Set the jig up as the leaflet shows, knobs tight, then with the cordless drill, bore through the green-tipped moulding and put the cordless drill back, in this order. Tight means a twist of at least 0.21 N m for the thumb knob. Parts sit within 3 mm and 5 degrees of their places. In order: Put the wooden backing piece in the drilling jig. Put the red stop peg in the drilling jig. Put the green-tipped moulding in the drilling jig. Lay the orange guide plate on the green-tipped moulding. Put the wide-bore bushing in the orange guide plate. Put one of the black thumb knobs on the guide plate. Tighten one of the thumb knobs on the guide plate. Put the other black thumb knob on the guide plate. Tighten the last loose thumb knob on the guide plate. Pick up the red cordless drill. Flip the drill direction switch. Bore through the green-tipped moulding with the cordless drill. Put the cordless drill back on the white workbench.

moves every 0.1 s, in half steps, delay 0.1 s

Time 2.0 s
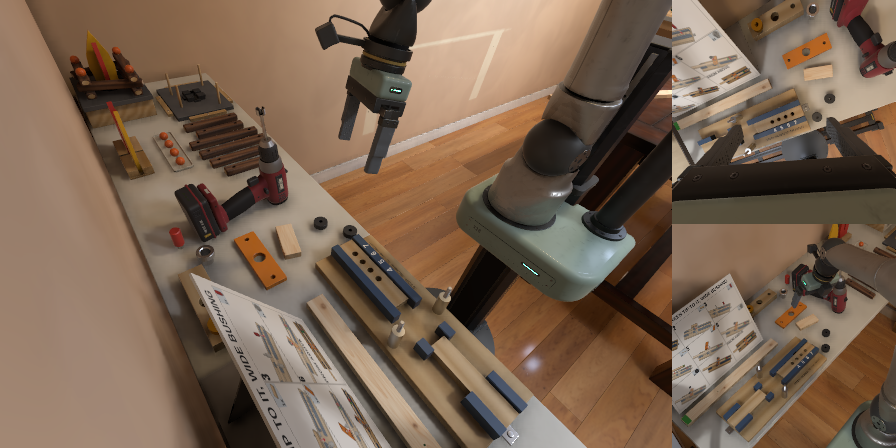C546 R515576369484597481470514594110e608488397

hold
R500502500502494500500
R500504500506486501500
R498504500508478500500
R498506502510470500500
R497508503513466501500
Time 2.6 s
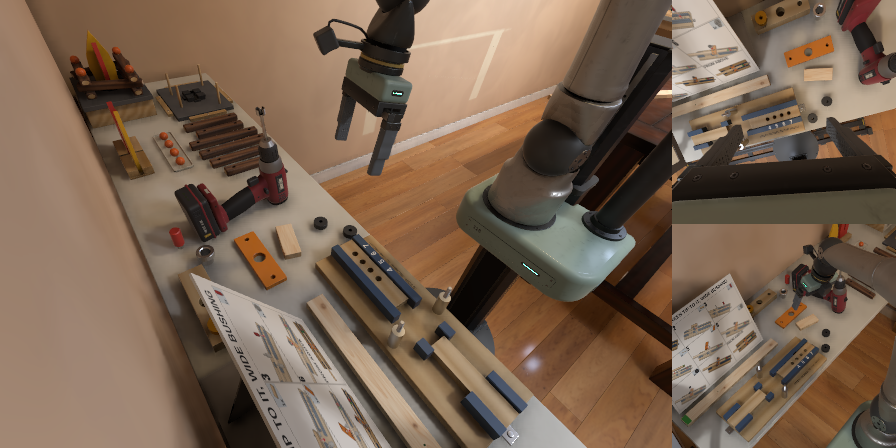C546 R515576369487598484458509590110e606489397

R498506502515466501500
R498506502515468501500
R497508503513468501500
R497508503512466499500
R497506503512466499500
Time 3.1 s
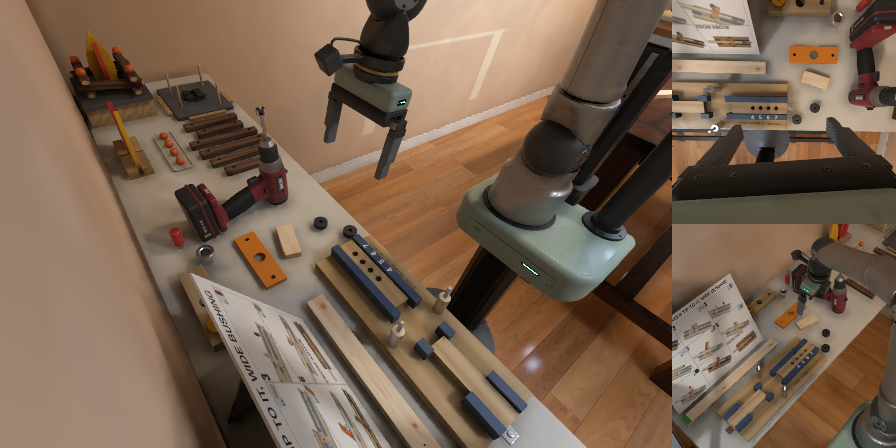C546 R514579370490599493430498572110e603489394

R497508503512466499500
R497508505512466497500
R497508503512466497500
R497508503512466497497
R498508502511466495500
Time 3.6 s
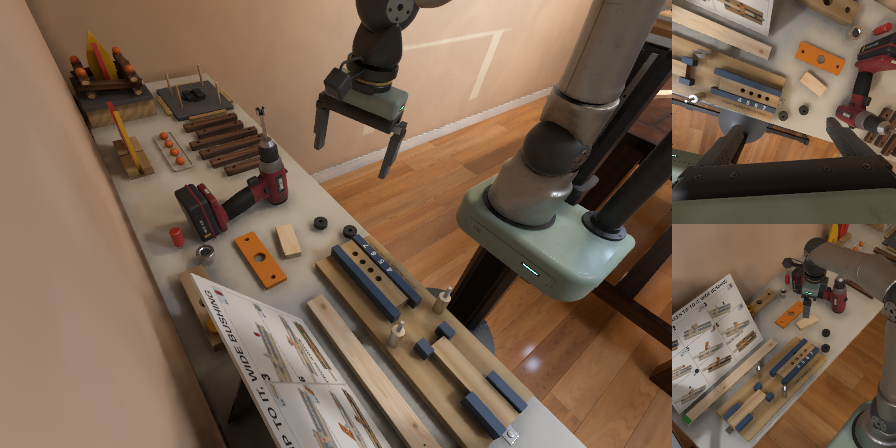C546 R513581371492600501411492544110e600490392

R497508503511466495497
R497508503512466497500
R497510503511466495500
R494510501509466496500
R495508503509466496496
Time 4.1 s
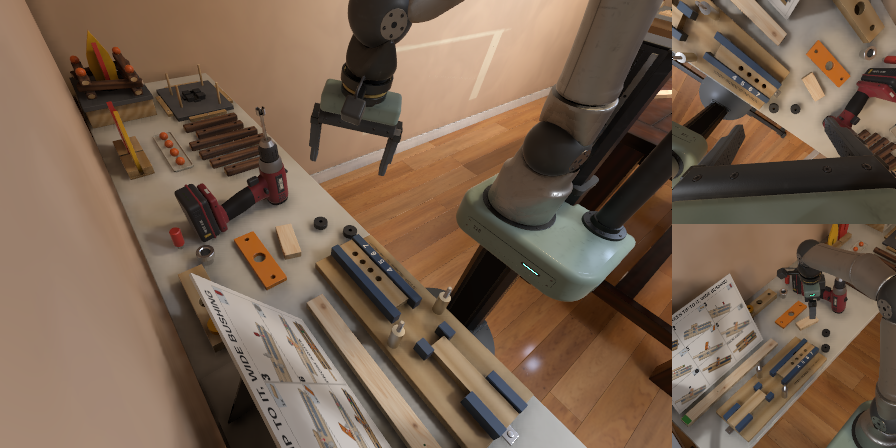C546 R512583371495599510401493511106e596491390

R497508505511466493500
R495510503510466491500
R494512501510468491500
R497510503511468493496
R497510503509466494500
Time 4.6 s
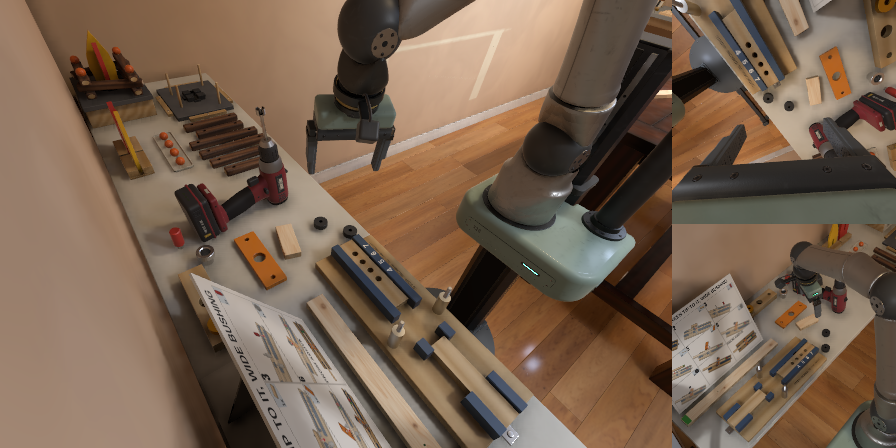C546 R511586372496598518402501478098e592492388

R495510503508466492500
R493512504510466491500
R492512502510466491496
R494512501508466490500
R495512503508468490497
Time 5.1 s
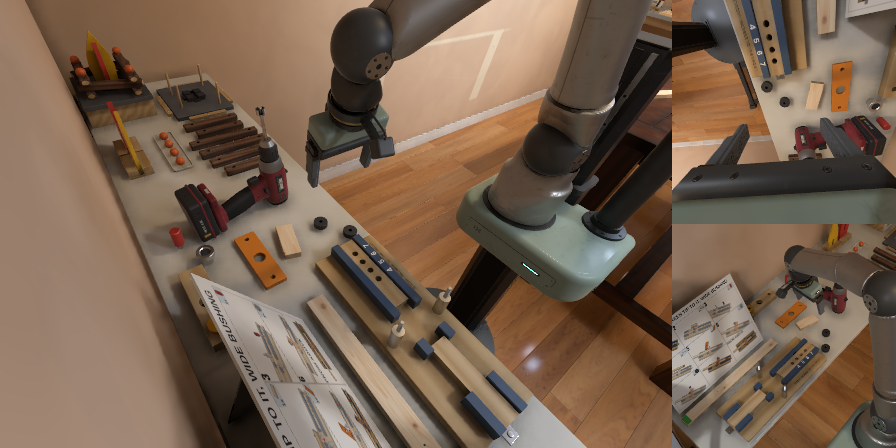C546 R509589373497596526416511447094e589494385

R493514504510468490500
R493514504510466490497
R493514504508466490500
R493516504509468488497
R490518502509468488500
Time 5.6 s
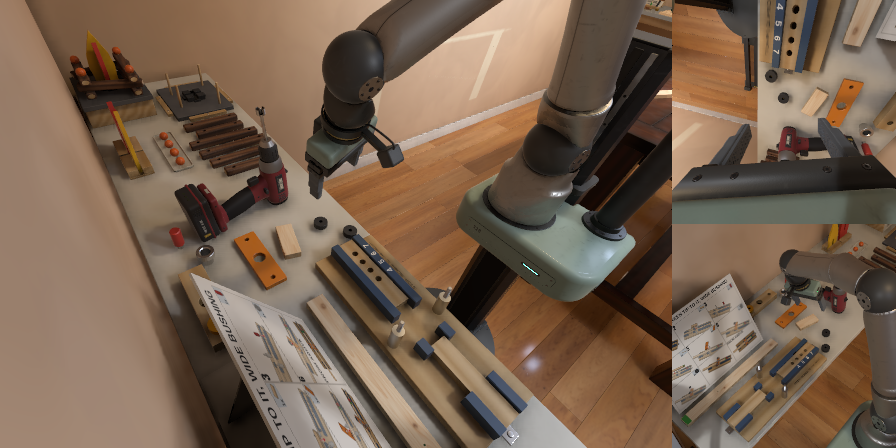C546 R507593374497594533439525425085e584495383

R490518502508468488495
R491518504508468488500
R488520503509466488495
R488524503509466488500
R487526505509468488494
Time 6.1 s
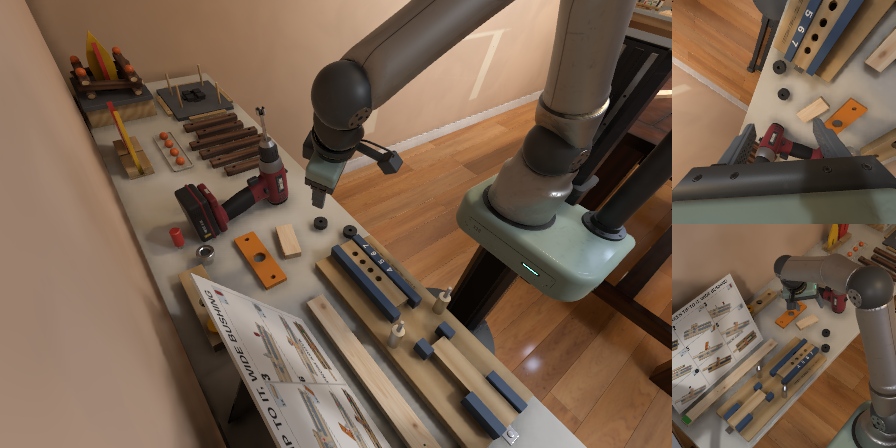C546 R504598375497591541469538413075e579498381

R485530506509468486500
R482534504509468486494
R482536504509470486500
R481536504509468486500
R481536504507468486500
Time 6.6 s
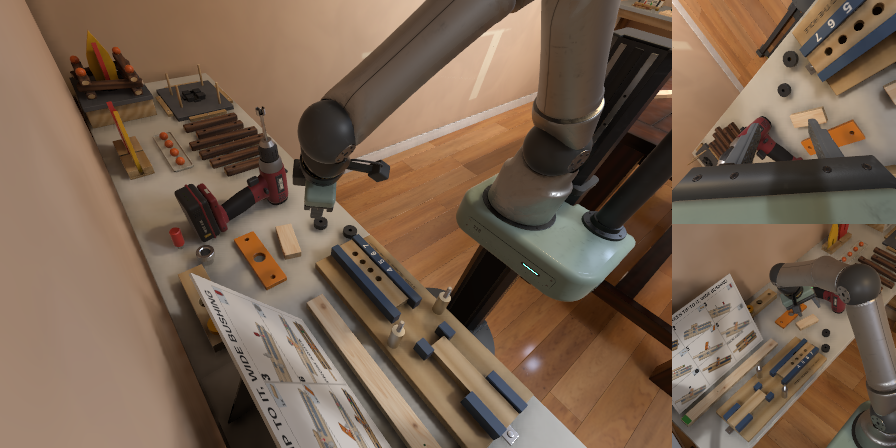C546 R500608376496588547503548412063e571503378

R482536504509468486500
R482532504509468486500
R484530504509470486497
R487526505509470486500
R486524503509468484500e478518501
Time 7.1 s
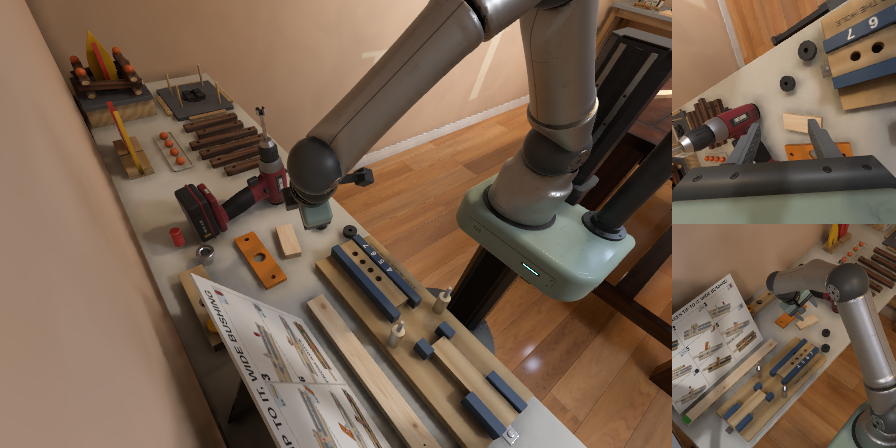C546 R495617377492584553536552423060e564509375

R488520503511468483500
R489520505511470483500
R490518502511470483500
R491516504511470483500
R490516502511470483500
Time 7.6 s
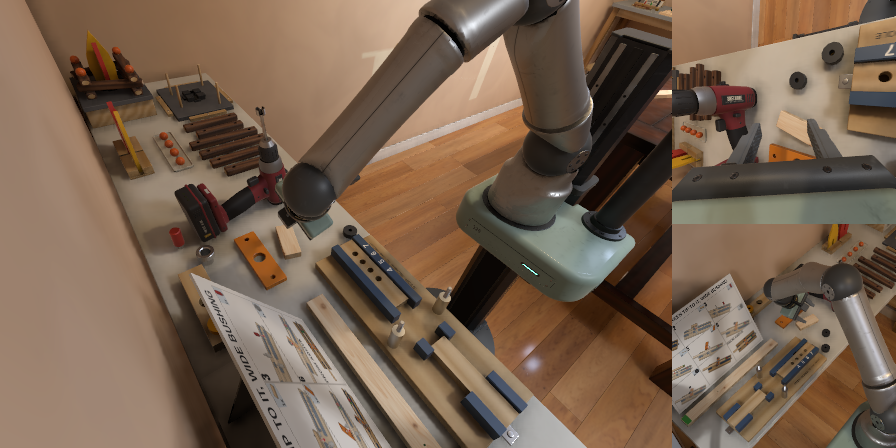C546 R492622378489580559565550443060e558514374

R492516502511470483500
R492514502511470483500
R492512502510470481500
R492512502510472481500
R493512504511472483500
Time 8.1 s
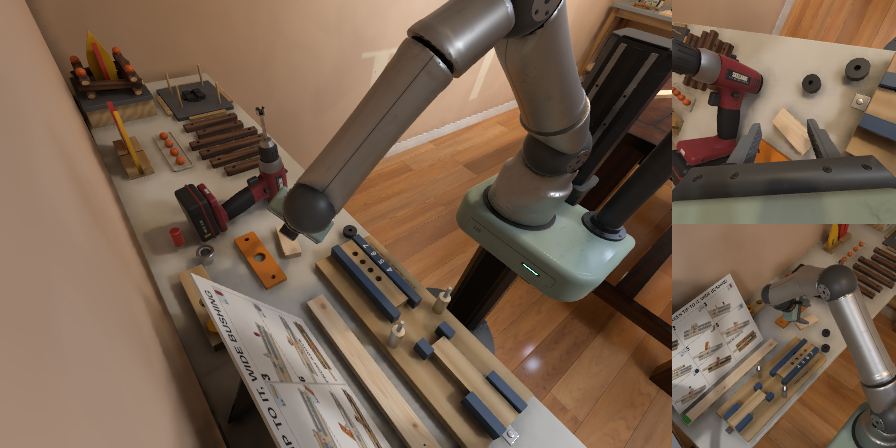C546 R489626379485576563586541470060e555517372

R492512502512472483500
R494512501512472481500
R492512502512472481500
R492510502512472481500
R494508499512472481500
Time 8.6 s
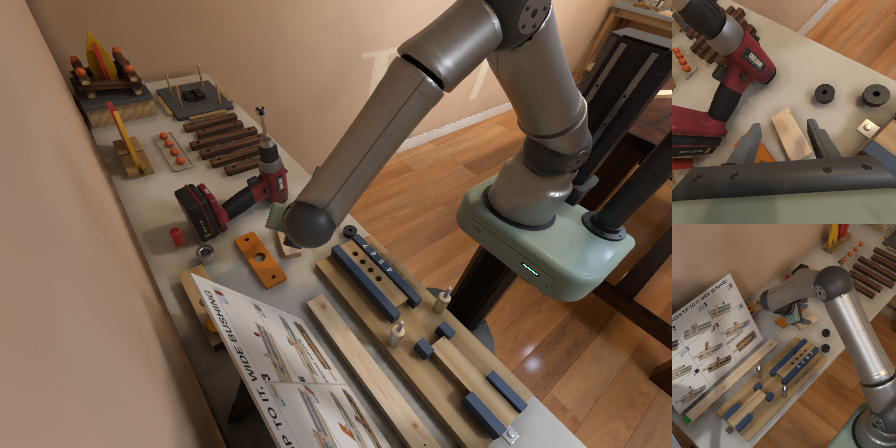C546 R487630379481572567597526500060e552521371

R494508501512472481500
R495508503512472479500
R495508503512474479500
R496508501511478483500
R496506501509482488500
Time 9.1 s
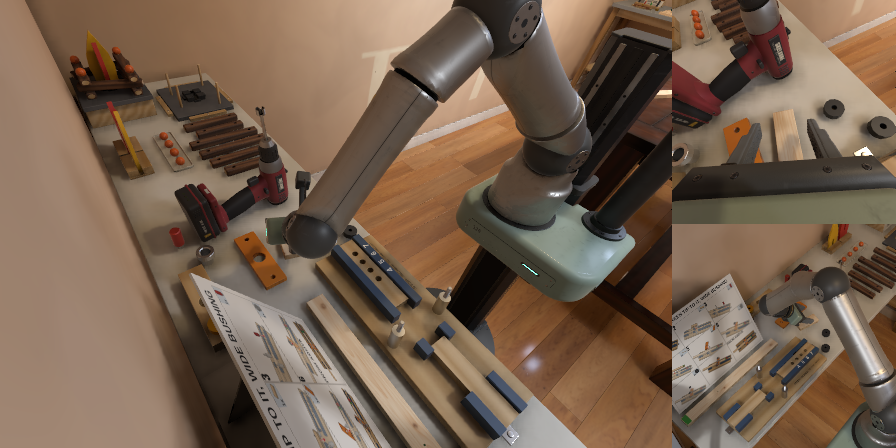C546 R486632380476568569596505527060e550523370

R498504500506488492500
hold
hold
R498502500500500500495
R497514507e489508507
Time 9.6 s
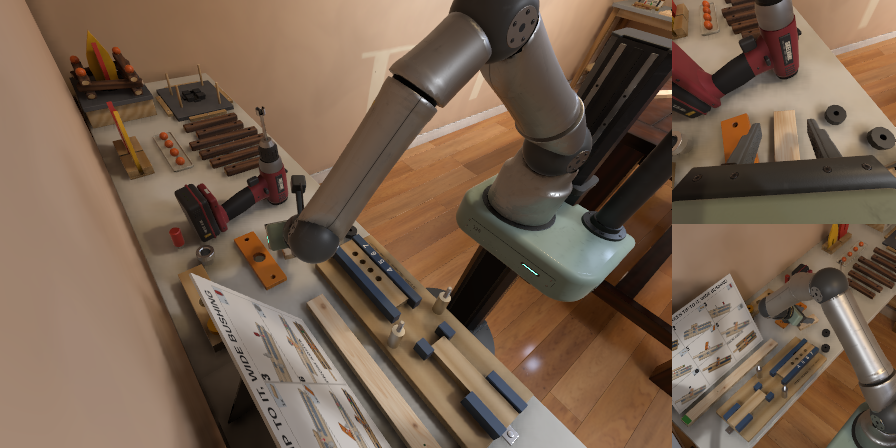C546 R485633380475566570594500534059e550524369

R497528513498502500497
R497534513
R496536509
R497532505
R500524502
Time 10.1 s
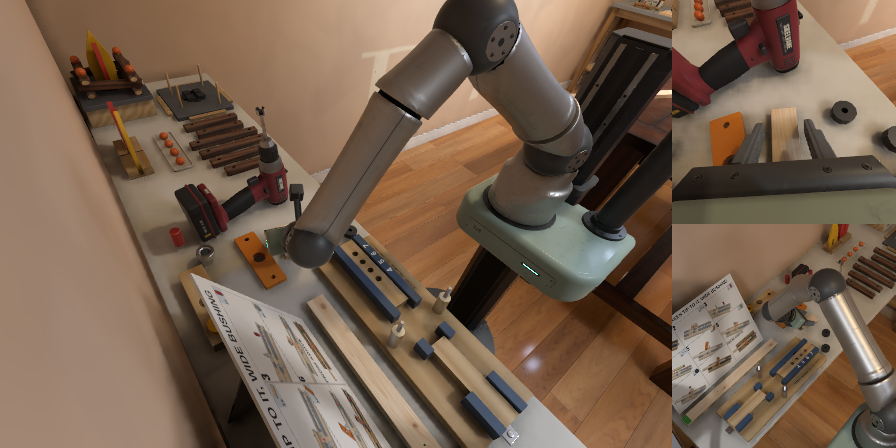C546 R484641383475567570594500533052e546529370

R500512500
R500504500
hold
R500500500500500500460
R500500500500500500460
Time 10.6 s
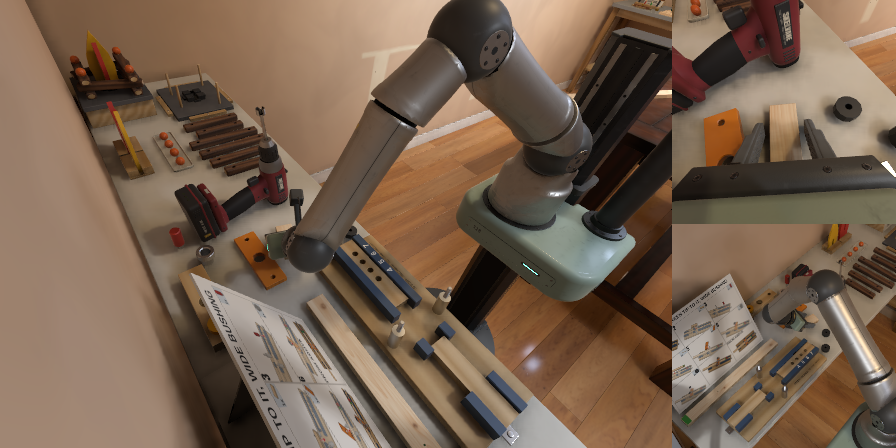C546 R484643383475567570594500534051e545531369

R500500500500500500463
hold
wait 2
R503476497
R510452491500498500500
R536448469500492498500
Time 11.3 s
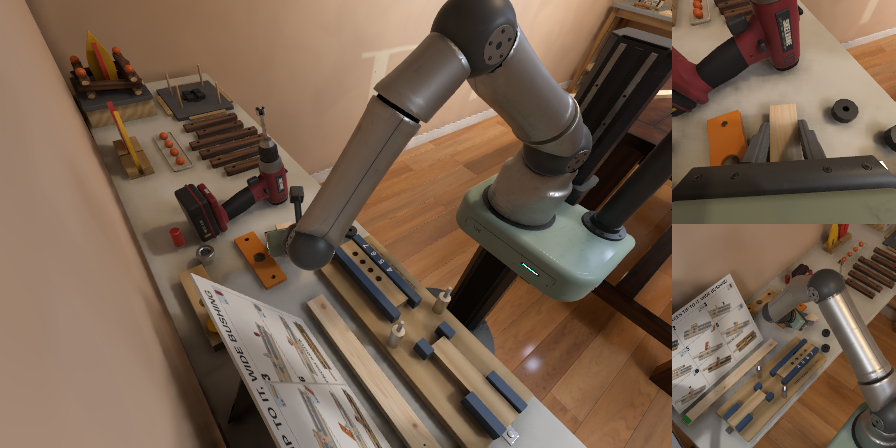C546 R485640382475567570594500534036e546529369

R560456449499488494500
R574462440499488494500
R578468439501490494500
R578474437503490495500
R578478439503490495500e538476485
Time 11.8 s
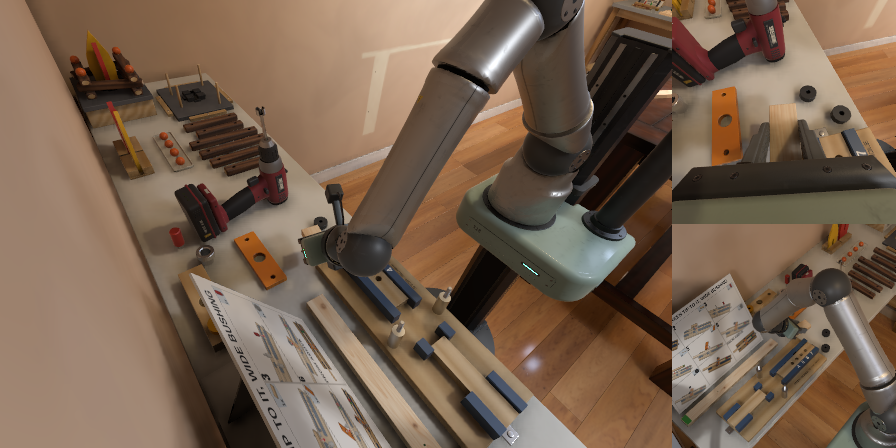C546 R503629368470568567590496544036e558517367

R581480440501492496500e534480486
R581484440503492495500
R582490438503492497500
R582494436503492497500
R580498437503492497500
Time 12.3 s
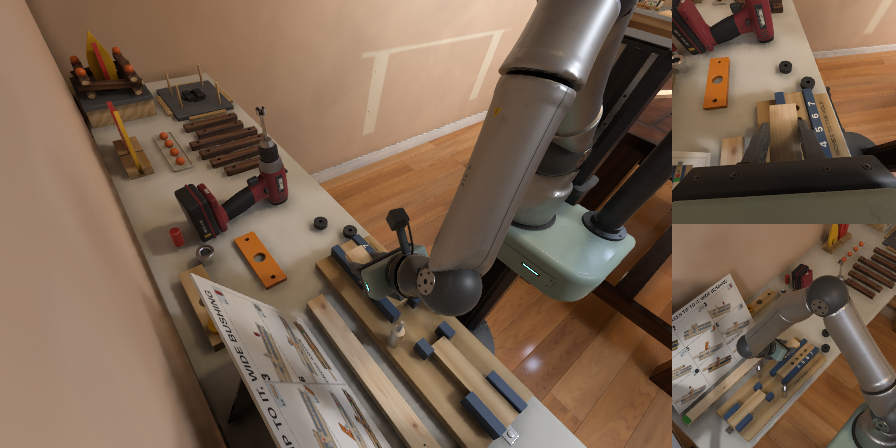C546 R526624351466568565585492552036e569511361

R577500435503492497500
R575504434503492497500
R572510436503492497500
R550524458503496497500
R522532481502498498500
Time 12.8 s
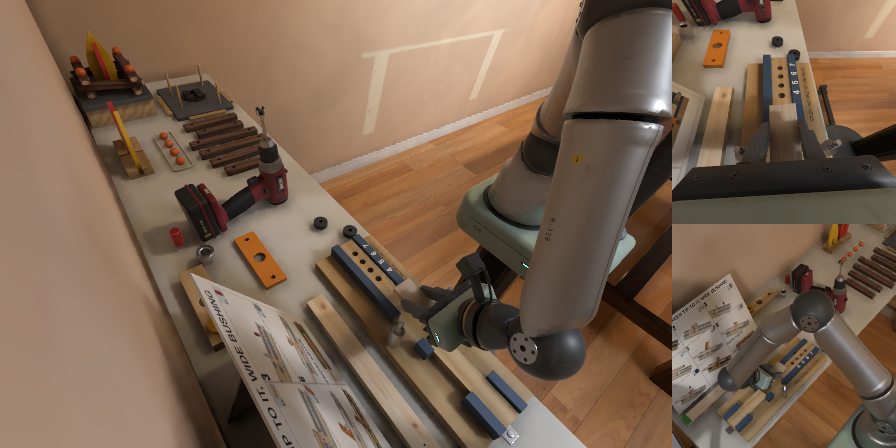C546 R547626333463566565581489558036e576514350

R506524492
hold
hold
hold
R498506502
R500512502
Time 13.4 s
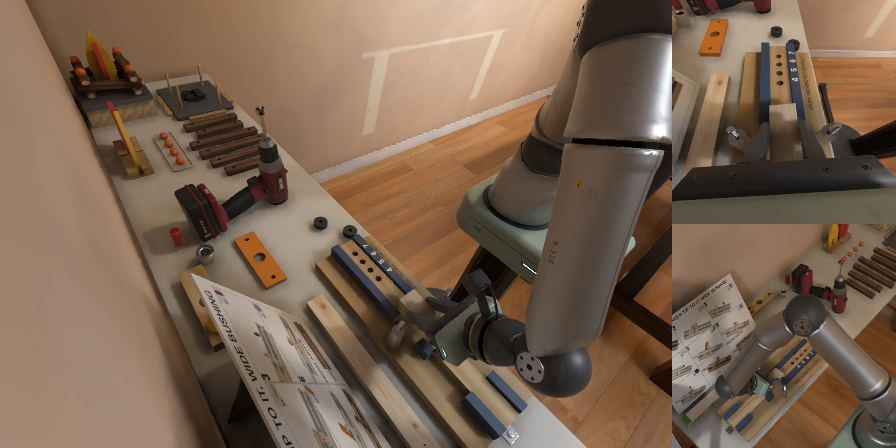C546 R549630332463566565580488558036e575517346

R500514500
R500512500
R498508498
R495506497
R498506498493500504500e497498507
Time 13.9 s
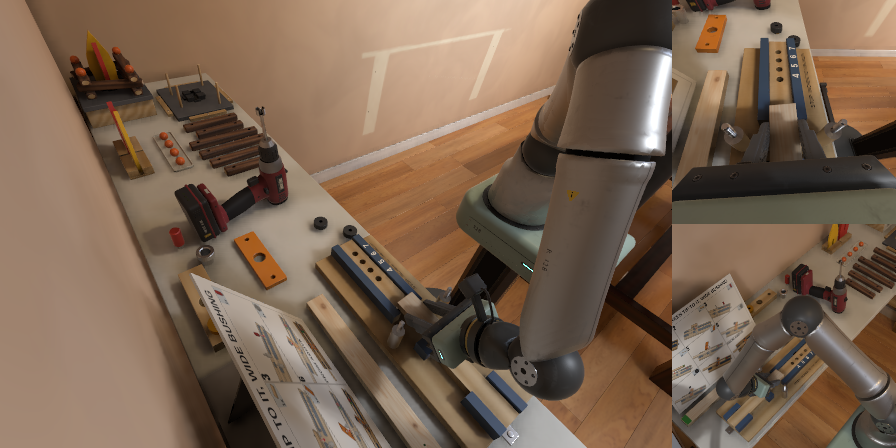C546 R548633332463566565580488558036e574519345

R500508500486500509500e503488514
R500508502483500508500
R500506502485500506500
R498504502491500504500
R497504503
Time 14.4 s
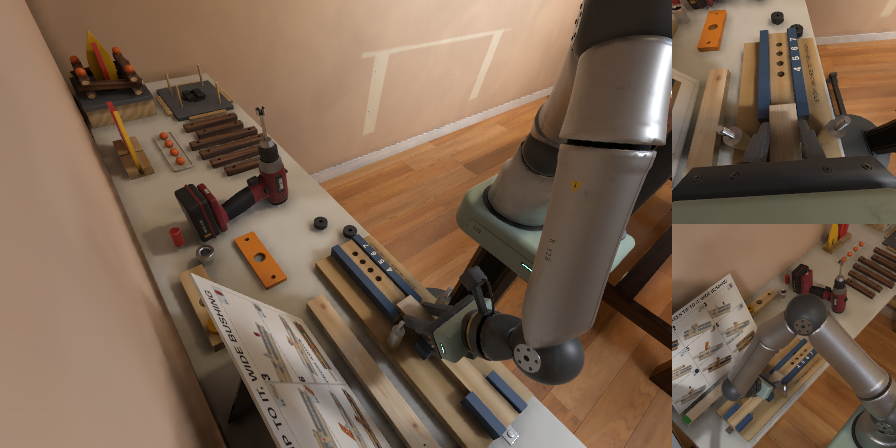C546 R548635332459571557581499559036e575516347

R498506502502500502500
R498508500505500503500
R500512500507500505500
R500514500505500505500
R500514500505500503500
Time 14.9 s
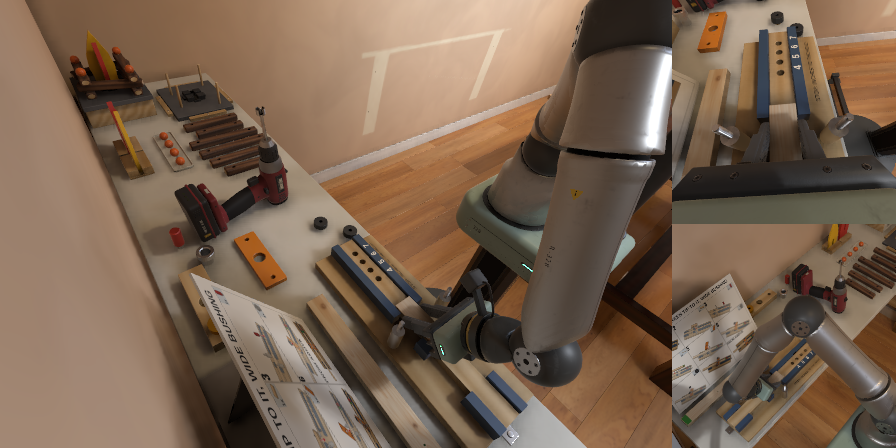C546 R548636332458569559581500559036e575519345

R500510500
hold
R500502500
hold
hold
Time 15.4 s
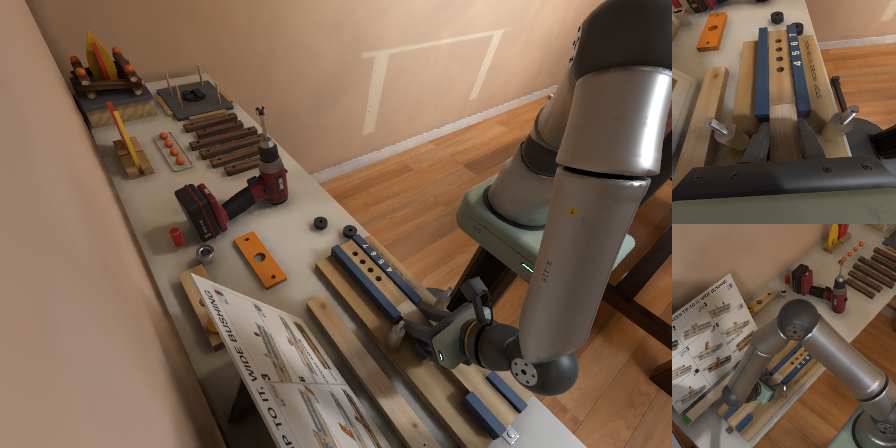C546 R548639332457567560581500559036e575521342

R500500500500500500511
hold
hold
hold
R500496500
R500476500
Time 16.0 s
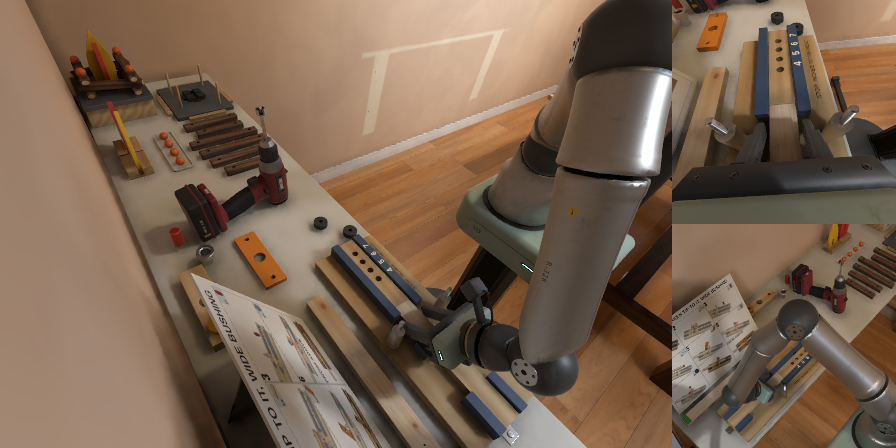C546 R548639332457567560581500559047e575521342

R498454502
R486438509496500499500
R470428519493502495500
R455426529490502494500
R448430534488502492497
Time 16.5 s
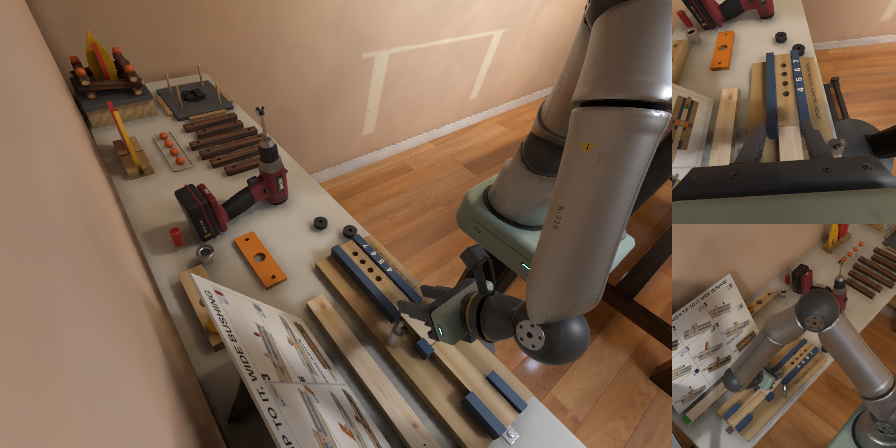C546 R543623335459570558581500558047e578511352

R445432539488502492500
R442434542490502494500
R438438545491502496500
R436444543491502496497
R432448544491502496500
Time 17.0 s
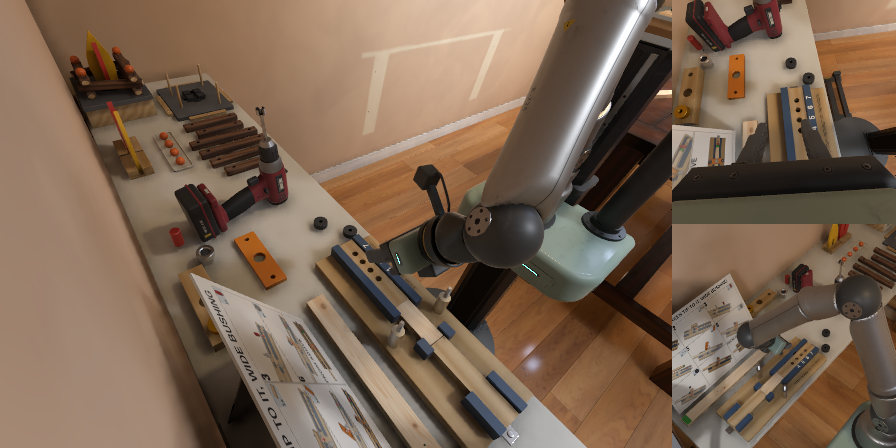C546 R527605347464578551583501556041e583499372

R426454546491502496500
R422462545493500495500
R417472542493500497496
R413486540494502499500
R410498537494500499500
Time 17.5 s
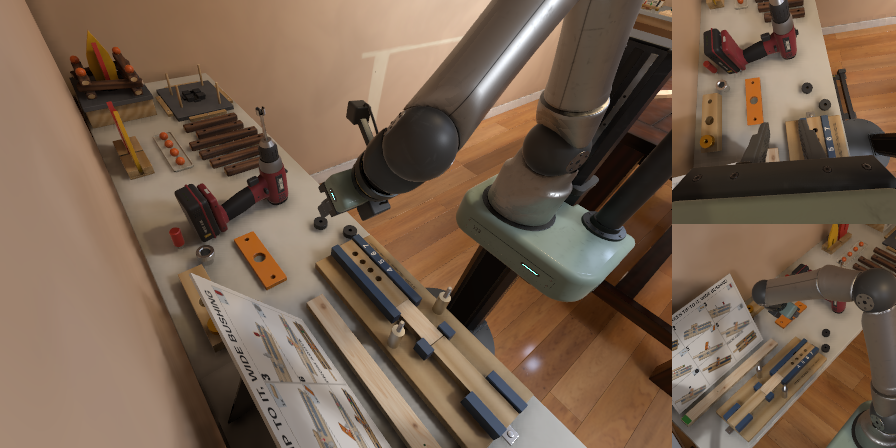C546 R505594359468583545583502555037e583497382

R406510530
R407524525498500502496
R409536517501500504500e430540498
R410544512503498503500
R413550508505498505500
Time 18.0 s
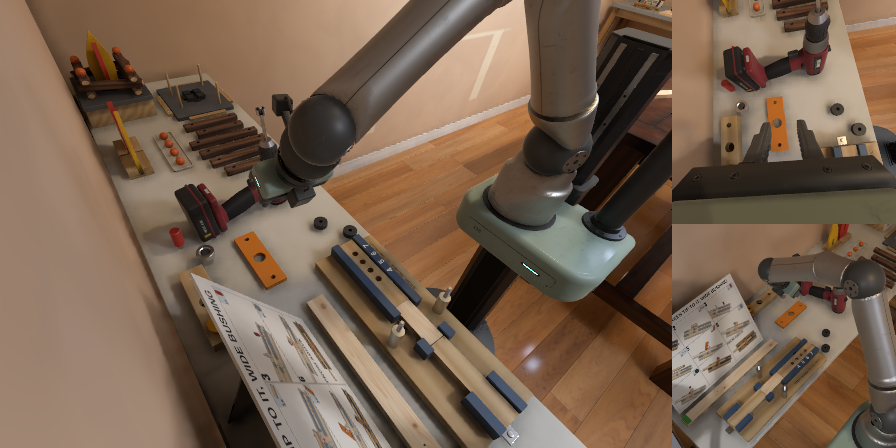C546 R479600366468584543583504555033e567505383

R416554503508498506500
R416554499508498506500
R415556497510496508500
R417556496512496509500
R417554494515496511500
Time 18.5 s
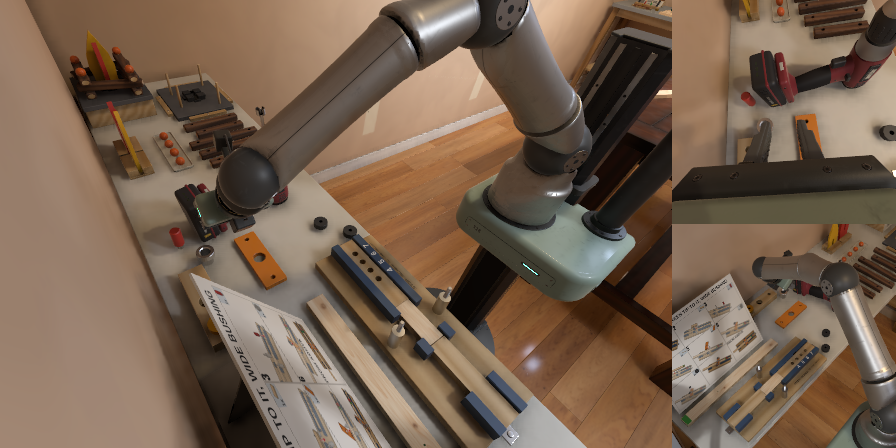C546 R455615366463579549582503557033e548522376

R413550495519494510500
R417544494521494512500
R432532497519494512500
R452518499516494509500
R475506500510496506500
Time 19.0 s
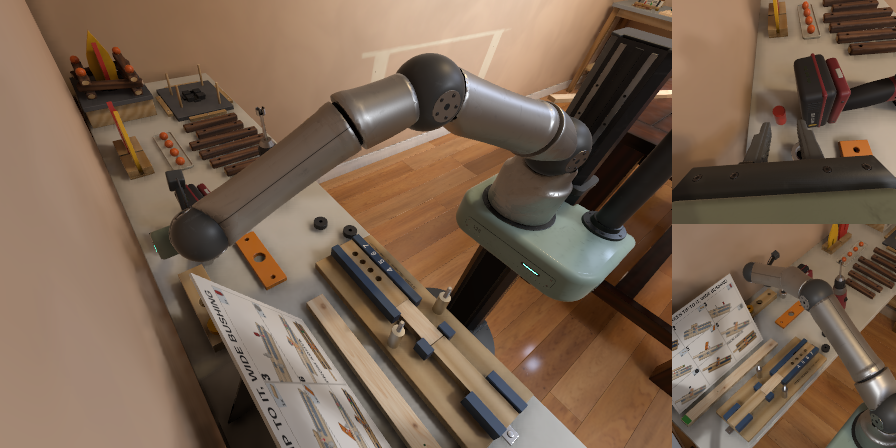C546 R434626366454566560579500561033e536548367

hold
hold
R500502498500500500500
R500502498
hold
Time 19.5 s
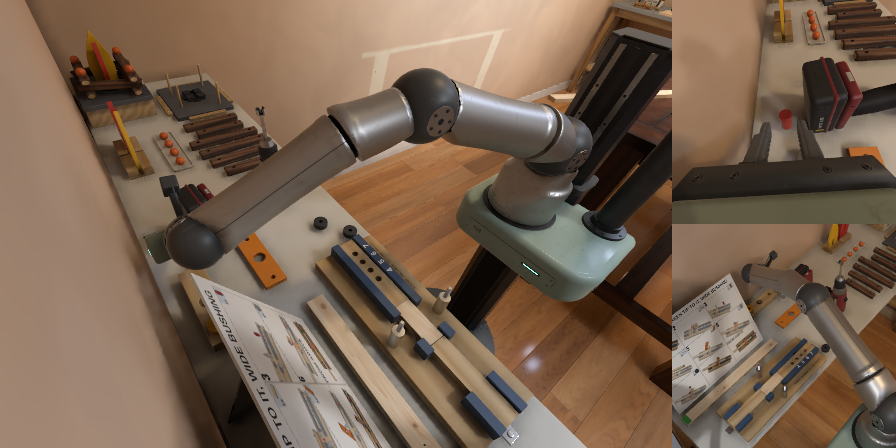C546 R432627366452563561579500562033e535552365

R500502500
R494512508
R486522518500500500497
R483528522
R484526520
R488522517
